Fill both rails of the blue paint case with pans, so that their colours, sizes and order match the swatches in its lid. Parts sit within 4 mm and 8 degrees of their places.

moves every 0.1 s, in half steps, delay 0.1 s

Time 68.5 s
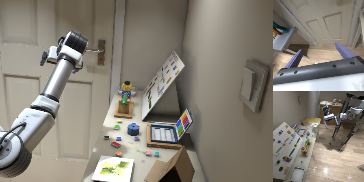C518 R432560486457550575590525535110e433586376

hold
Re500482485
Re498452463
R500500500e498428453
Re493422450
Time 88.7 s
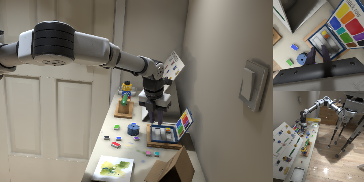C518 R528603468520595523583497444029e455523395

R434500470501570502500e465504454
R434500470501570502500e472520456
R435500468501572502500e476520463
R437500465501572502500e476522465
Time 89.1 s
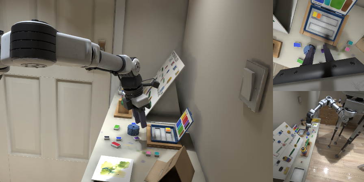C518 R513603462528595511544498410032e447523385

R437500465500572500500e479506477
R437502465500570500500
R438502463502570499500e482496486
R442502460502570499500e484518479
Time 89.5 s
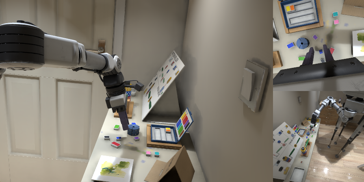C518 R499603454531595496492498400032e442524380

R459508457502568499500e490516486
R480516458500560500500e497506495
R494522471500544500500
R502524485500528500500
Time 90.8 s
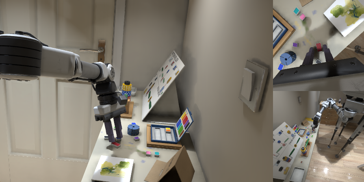C518 R493611444525595481440500420032e442529377

R503518497
R501512498
hold
hold
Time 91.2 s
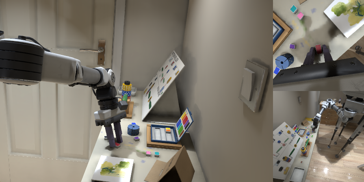C518 R493615443525595481440500420028e442531377

R500500500499500498472
hold
hold
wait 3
R502484499501496502500
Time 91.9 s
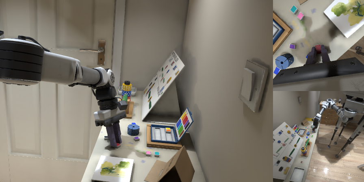C518 R493615443526595481440500420018e442531377

R505468503501486502500
R519460507498464501500
R533460516498444501500
R547470520498434501500
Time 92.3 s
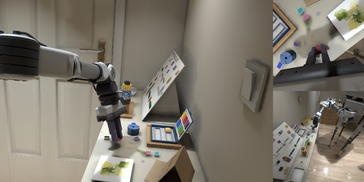C518 R495609444528595484451499413018e440528376

R554482525498432499500
R557492526496432499500
R557496526496430499500
R559498526498430499500
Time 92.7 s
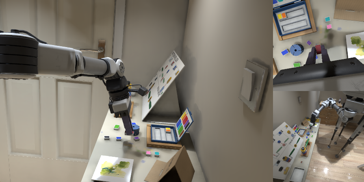C518 R506605449532595497499497400018e441529377

R559498526498430499500
R557500528498430499500
R557500526497432497500
R557500526499432496500
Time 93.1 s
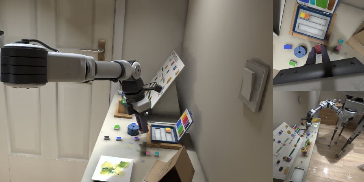C518 R519605454530595511550495413018e445534379

R559500526499430496500
R559500526497430497500
R557502526497430495500
R554506525498434494500
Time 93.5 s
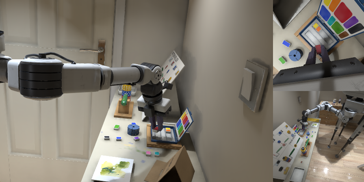C518 R532605460522595524586493449018e453542385

R549510520499442496500
R535512515499456498500
R520514511499472498500
R509508504
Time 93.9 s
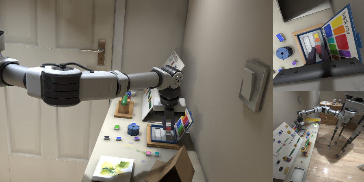C518 R542607464512594531599491490018e461549395

hold
hold
R500500500
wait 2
R500510500
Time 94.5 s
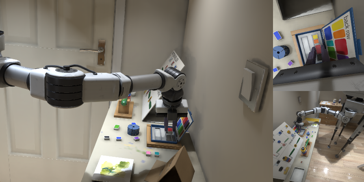C518 R543608465512594531599490495018e462550396

R499518502
R499518502
R499510502
R496504501
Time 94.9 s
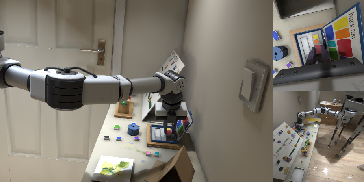C518 R543611465511594531599490495018e462551396

R494502502
R498504501501500504500
R501504502500500506500
R501504504500500506500
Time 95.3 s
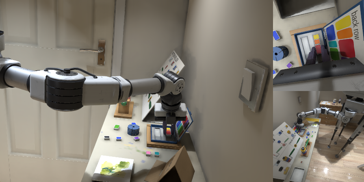C518 R542612465510594532599491494018e462551396

R501504504500500506500
hold
hold
hold
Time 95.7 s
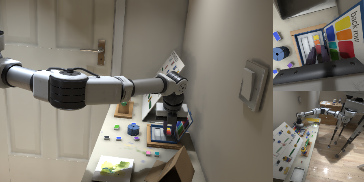C518 R542612466507595531600495494018e463552399

R500502500500500500515
R500502500500500500505
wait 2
R502494501
R502478501
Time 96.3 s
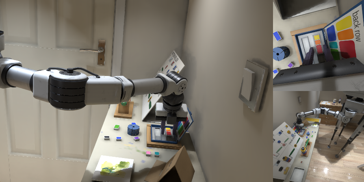C518 R542612466506595531600495494027e463552399

R491464496495494489500
R469462492486486473500
R451470488477478467509
R441484487469476469500
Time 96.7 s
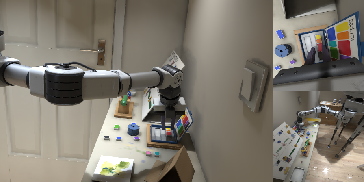C518 R539606465514595527599485500023e460546394

R441494487462476475500
R441500487457476485500
R441500487455478494500
R441504487453478502500
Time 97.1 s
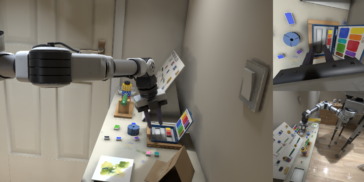C518 R527603462529596505592471524032e455534390

R444508486456478512500
R450514484462480521500
R463518485470484520500
R478520489481488515500
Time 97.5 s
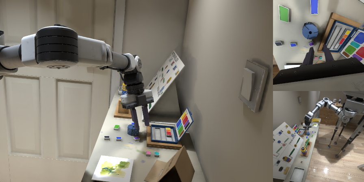C518 R515605459524595479588488546032e457525397

R490514494491494511500
hold
R500502500
R500502500500500500500
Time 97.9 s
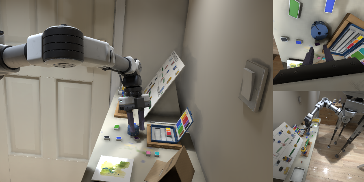C518 R511608458517594471586500552032e459525400

R500500500
hold
hold
hold
R501512496
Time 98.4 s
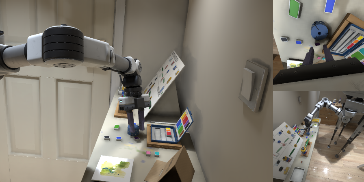C518 R511608458517594471586500552032e459525400

R502522491500500500496
R501526489500502500500
R502524491
R502518493
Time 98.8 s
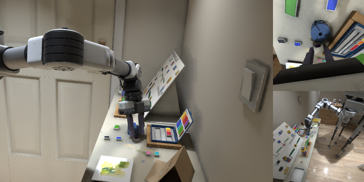C518 R512612456517594471586500551031e460527400

R503512495
R501506498
hold
R500500500500500500472
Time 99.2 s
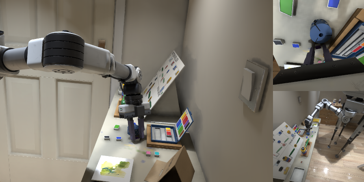C518 R512615455517594471586500551028e460529399

hold
hold
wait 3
R501484502500502500500
R504466501499506498500
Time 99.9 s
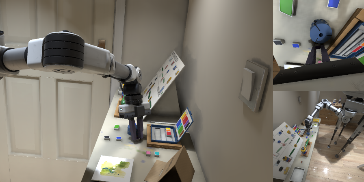C518 R512615455517594471586500551018e460529399

R523458500501518498500
R542460501503530495500
R559472505503536495500
R569484504500536494500
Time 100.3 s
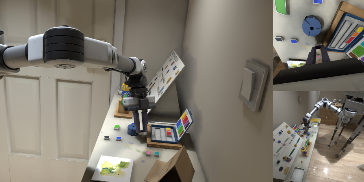C518 R517607455515594470592498539018e460526402

R573496503500536494500
R571502503500536492500
R568506505500534492500
R561510504500530494500
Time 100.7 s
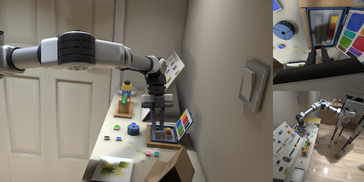C518 R532605456510594467599493512018e466529412

R544514503501522496500
R525516501501512496500
R512510499499506496500
R504504499499502498500
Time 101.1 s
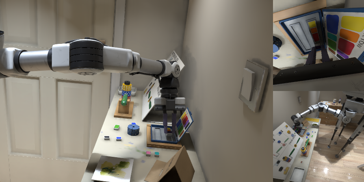C518 R542607457508594466599490496018e470534420

hold
hold
hold
R500508500
R500514500
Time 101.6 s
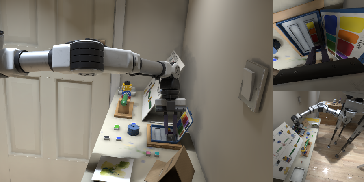C518 R542608457508593465599489495018e470535420

R500514500
R498508501
R496506501
R494504502
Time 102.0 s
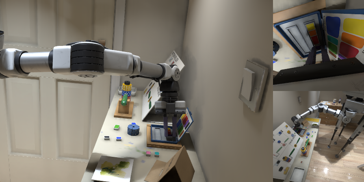C518 R542611457508593465599489495018e470536420

R497506503499500504500
R501504504500500508500
R501504504500500508500
R501504502
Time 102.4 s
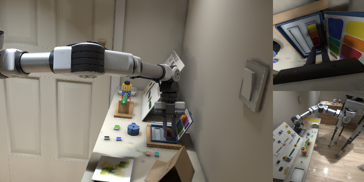C518 R542611457506594465600492495018e471537422

R501504502501500502500
hold
hold
R500504500500500500514
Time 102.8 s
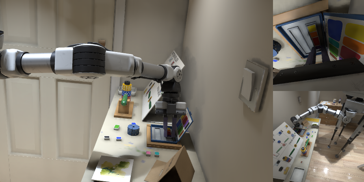C518 R542611457503594465600494495018e471538423

R500504500500500500504
hold
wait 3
R500500500
R500486500
